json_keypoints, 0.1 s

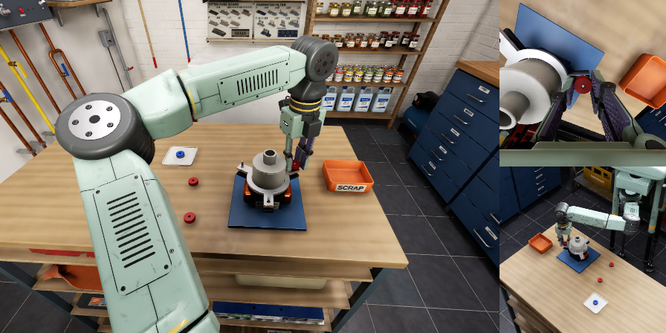R 653 -222 109, 0 0 -100, 23 -97 0, 26. Base. Camera 239 -17 474, 75 -16 -65, -21 -98 0
{"arm": {"points": [652.8, -222.1, 229.3, 647.8, -199.7, 109.3, 658.1, -244.3, 109.3]}, "base": [0.0, 0.0, 0.000]}

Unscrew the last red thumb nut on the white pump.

{"arm": {"points": [652.9, -222.2, 229.3, 640.3, -208.5, 109.3, 665.5, -235.4, 109.3]}, "base": [0.0, -0.1, 0.000]}
